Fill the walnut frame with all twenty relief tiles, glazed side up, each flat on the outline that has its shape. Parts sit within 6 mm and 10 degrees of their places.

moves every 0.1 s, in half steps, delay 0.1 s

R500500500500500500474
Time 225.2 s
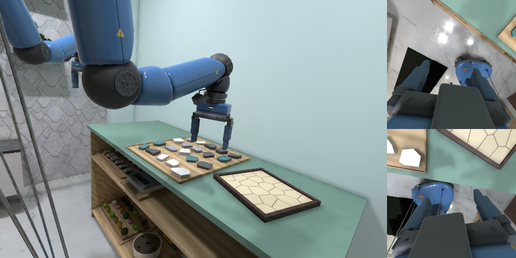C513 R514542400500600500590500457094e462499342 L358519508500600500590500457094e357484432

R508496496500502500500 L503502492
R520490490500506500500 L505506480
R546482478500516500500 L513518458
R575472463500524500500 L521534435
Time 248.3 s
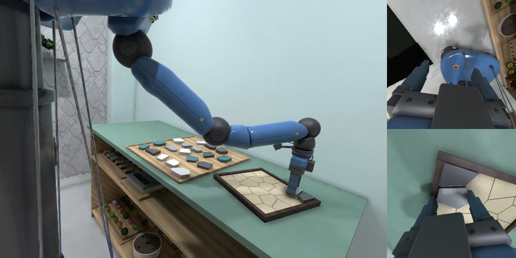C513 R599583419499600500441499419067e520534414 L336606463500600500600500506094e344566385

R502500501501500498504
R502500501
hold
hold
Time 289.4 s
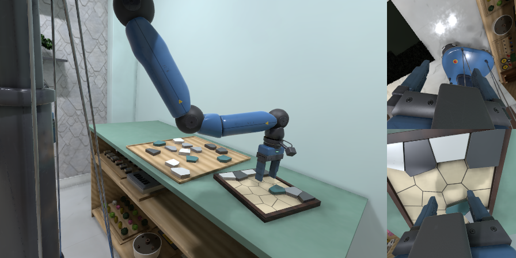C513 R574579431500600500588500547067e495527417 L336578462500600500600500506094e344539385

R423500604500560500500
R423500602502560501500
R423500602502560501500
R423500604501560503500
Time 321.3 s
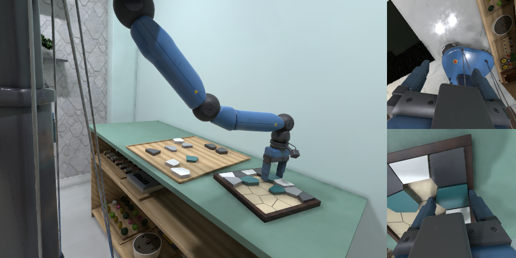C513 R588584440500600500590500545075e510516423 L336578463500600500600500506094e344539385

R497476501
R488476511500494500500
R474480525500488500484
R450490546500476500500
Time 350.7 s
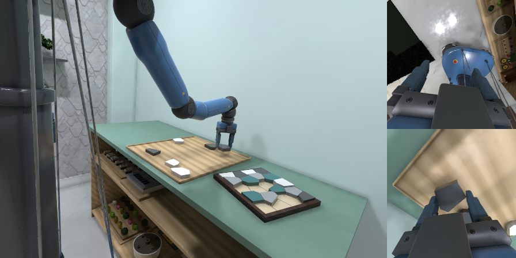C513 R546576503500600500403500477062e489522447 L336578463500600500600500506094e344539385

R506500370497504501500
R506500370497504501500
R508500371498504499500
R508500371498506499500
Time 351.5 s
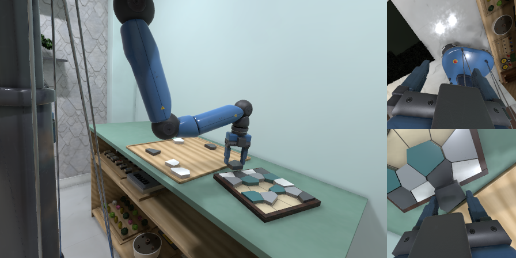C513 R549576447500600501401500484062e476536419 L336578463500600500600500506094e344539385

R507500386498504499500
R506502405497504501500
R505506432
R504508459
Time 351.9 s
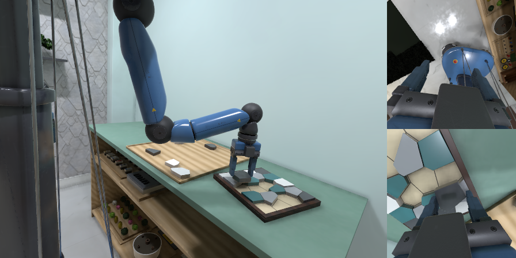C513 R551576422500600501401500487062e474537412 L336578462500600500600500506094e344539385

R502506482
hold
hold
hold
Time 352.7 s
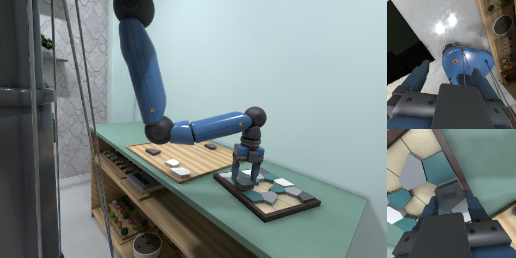C513 R551578417500600500401500487062e474537411 L336578463500600500600500506094e344539385

hold
hold
hold
R500506500
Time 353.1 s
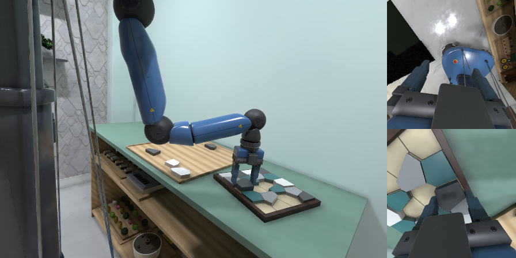C513 R551580417500600500401500487062e473537411 L336578463500600500600500506094e344539385

R500510500
R498506499
hold
hold
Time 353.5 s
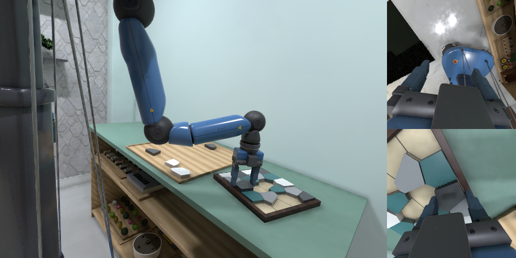C513 R551582416500600500401500487062e473537411 L336578463500600500600500506094e344539385

hold
R500500500
R498502499500500500510
R498502499500500500504
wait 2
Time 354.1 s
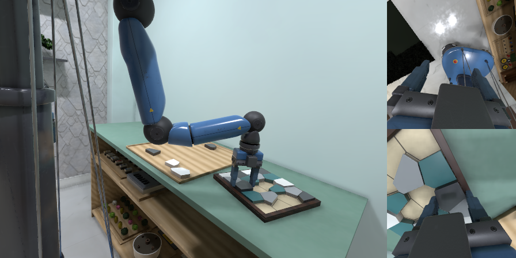C513 R551582416500600500401500487062e472537411 L336578463500600500600500506094e344539385

hold
hold
hold
hold
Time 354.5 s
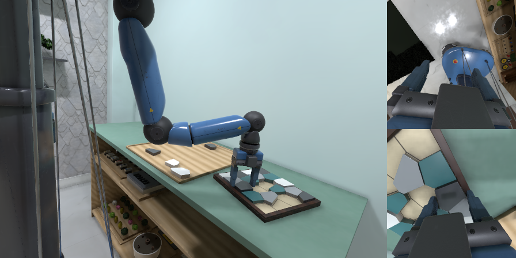C513 R551582416500600500401500487066e473537411 L336578463500600500600500506094e344539385

hold
R501492498
R499484502
R493484514500492500500
R482488532500480500516
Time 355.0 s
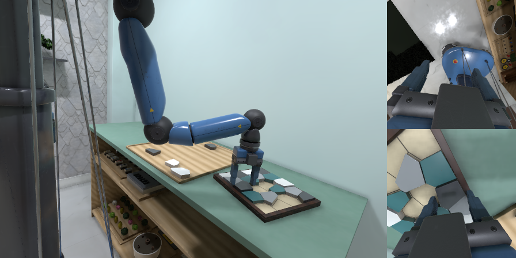C513 R551580417500600500401500486066e473537411 L336578463500600500600500506094e344539385

R467494563500460500500
R453498589500444500500
R445500606500434500500
R441498613502430501500
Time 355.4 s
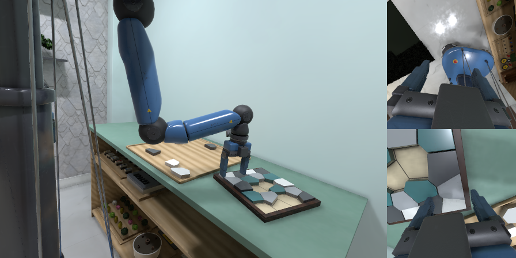C513 R543579432500600499411500454082e468538413 L336578462500600500600500506094e344539385

R440500615502430501500
R440500615502428501500
R440500615502428501500
R442500615502428501500
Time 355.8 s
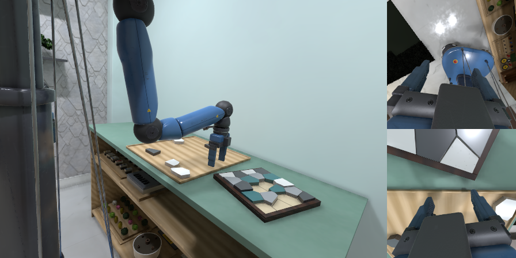C513 R529579457500600500448500414082e463539417 L336578463500600500600500506094e344539385

R442500615500428500500
R441498617500428500500
R441498617501428503500
R441500617501428503500
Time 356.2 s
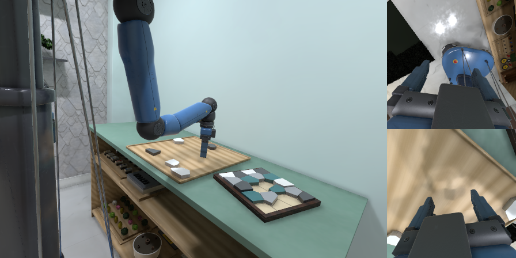C513 R516579483501600499501499400082e463538423 L336578463500600500600500506094e344539385

R440500615502428501500
R439498616502428501500
R441498617502430501500
R441498617502430501500
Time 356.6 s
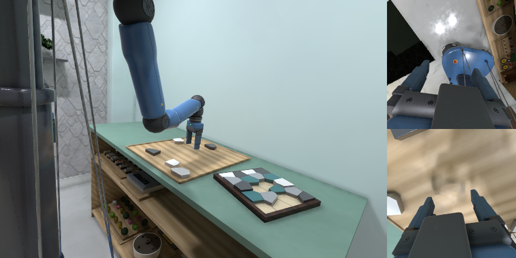C513 R503579508500600500553499415082e465534437 L336578463500600500600500506094e344539385

R442500615502428501500
R443500613502430501500
R449500603500436500500
R456504586500446500500
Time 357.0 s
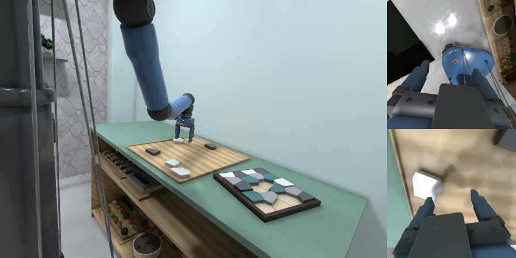C513 R489579533500600500589500454082e465527454 L336578463500600500600500506094e344539385

R470508559502464501500
R483508536502478501500
R494506517
hold
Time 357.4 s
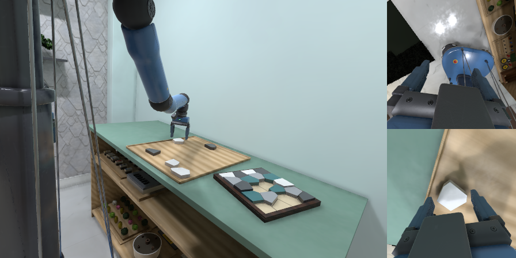C513 R483581544500600499597500478082e464518466 L336578463500600500600500506094e344539385

hold
R500498500
R500500500
R500510500
R500518500500498500482
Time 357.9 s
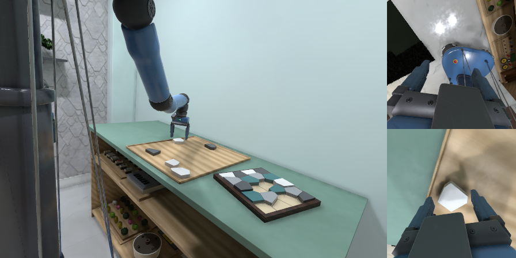C513 R483581544500600500597500477082e464518467 L336578463500600500600500506094e344539385

R500514500
hold
hold
hold
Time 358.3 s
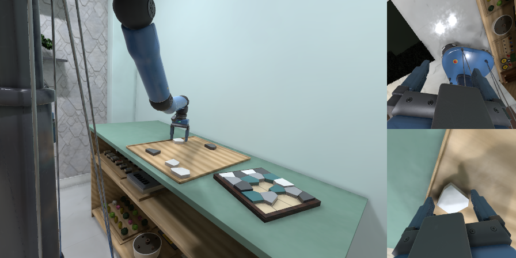C513 R484584544500600500598500478078e464518467 L336578463500600500600500506094e344539385

hold
hold
hold
R500482500
R501466496500502500500
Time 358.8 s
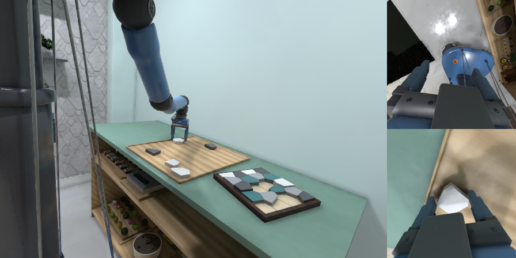C513 R483584544500600500598500478073e464518467 L336578463500600500600500506094e344539385

R509460486500506500500
R519464471500510500500
R537478443500520500500
R555492418499532502500
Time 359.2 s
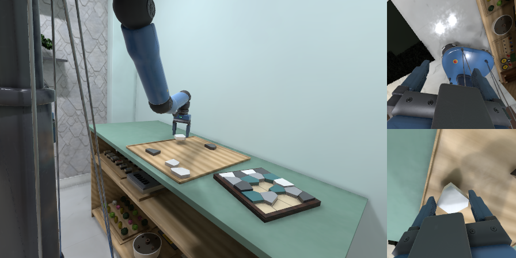C513 R487576540500600500596500472073e465520464 L336578463500600500600500506094e344539385

R565500402499536502500
R567500396498538499500
R567500394498538499500
R569500397498538499500
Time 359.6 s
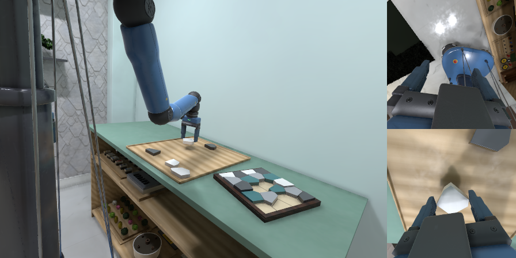C513 R501575518500600500585500447073e467529449 L336578463500600500600500506094e344539385

R569500397500540500500
R569500395500540500500
R571500396498540499500
R570498398498538499500
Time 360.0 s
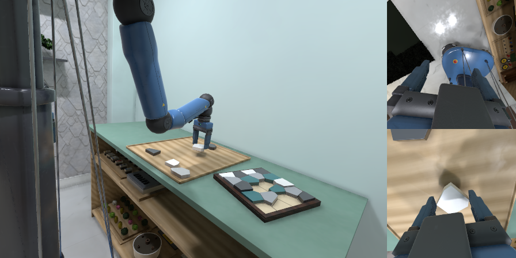C513 R516575495499600501565501424073e468534435 L336578463500600500600500506094e344539385

R569500395498538499500
R569500395498538499500
R569500397498540499500
R570498398498540499500
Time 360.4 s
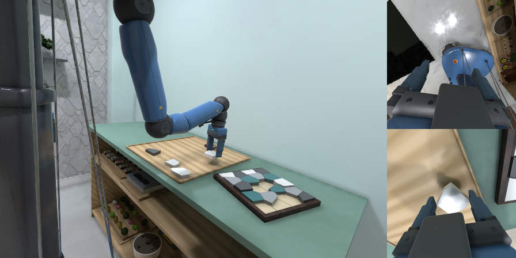C513 R532575472499600501540501408073e470536426 L336578463500600500600500506094e344539385

R571500396498538499500
R571500396498538499500
R569500395501538498500
R571498396501538498500
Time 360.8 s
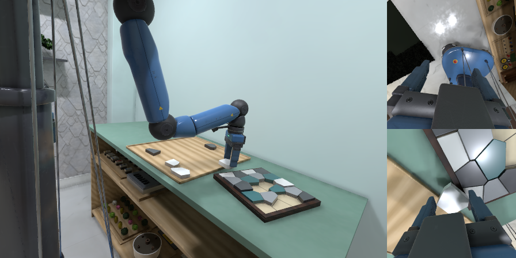C513 R547576450499600500511500401073e475536420 L336578463500600500600500506094e344539385

R571498396498540499500
R570498400498538499500
R562498410498534499500
R553500423498528499500
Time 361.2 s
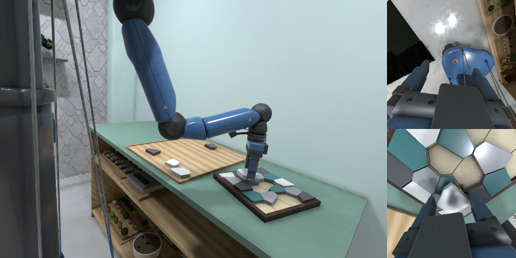C513 R562576427500600501482501402073e483533415 L336578463500600500600500506094e344539385

R538502446498520499500
R522502468500512500500
R511500487500506500500
hold
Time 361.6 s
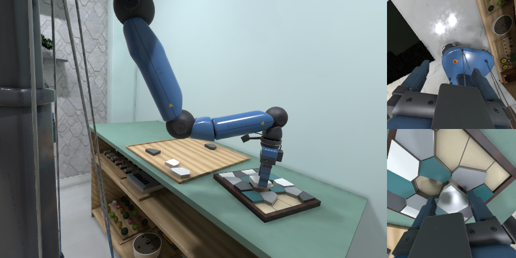C513 R569576417499600500468500405073e490531412 L336578462500600500600500506094e344539385

hold
hold
R498502499
R498508499
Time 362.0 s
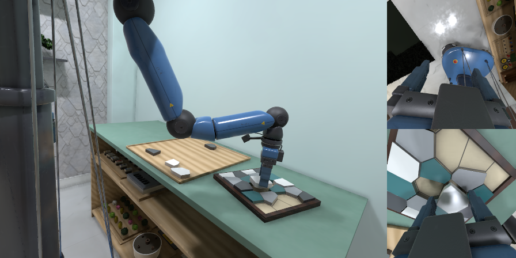C513 R569576417500600500468500405073e491530412 L336578463500600500600500506094e344539385

R500514500
R500518500
R500512500
hold
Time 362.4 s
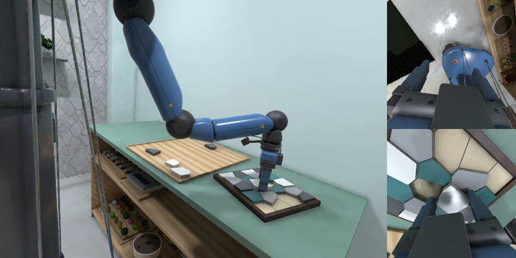C513 R569580417499600500468500405073e490531412 L336578463500600500600500506094e344539385

hold
R500504500
R500510500
R498510499
R498506499500498500510
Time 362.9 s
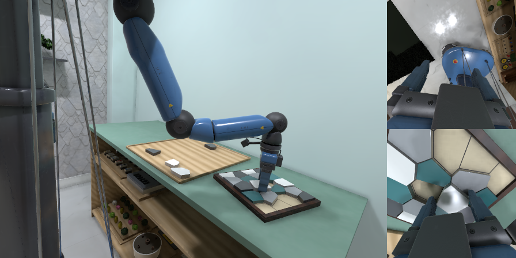C513 R569581417499600500468500405073e490531412 L336578463500600500600500506094e344539385

R498502499500498500504
hold
hold
hold
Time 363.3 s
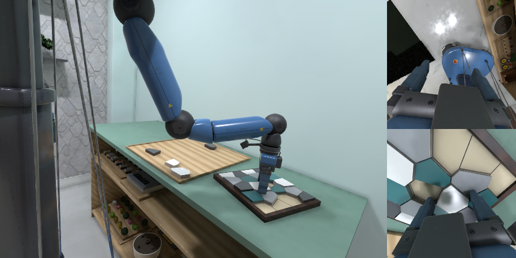C513 R569582417500600500469500405083e490531412 L336578463500600500600500506094e344539385

hold
hold
hold
R500490500
R499482502
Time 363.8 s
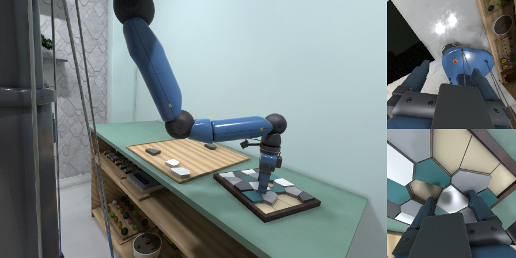C513 R569582417499600500469500405077e490531412 L336578463500600500600500506094e344539385

R495484513501504498500
R490488533500506500485
R480494563500510500500
R472498590500514500500
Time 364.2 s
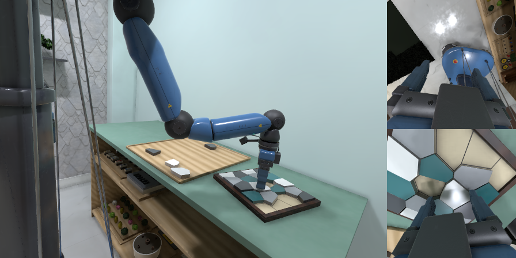C513 R568579420500600500467500406077e489531413 L336578462500600500600500506094e344539385

R466500607500516500500
R465500615500518500500
R463500616500518500500
R463500614502518501500
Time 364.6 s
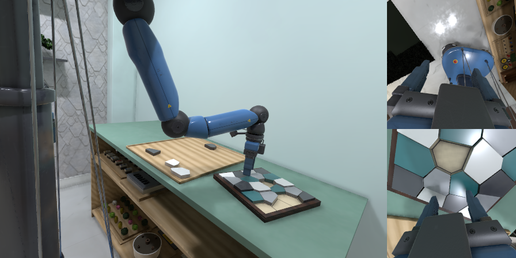C513 R561579442500600500456500410062e485532420 L336578463500600500600500506094e344539385

R463500614502520501500
R465500617502520501500
R465498617500518500500
R465498615500518500500
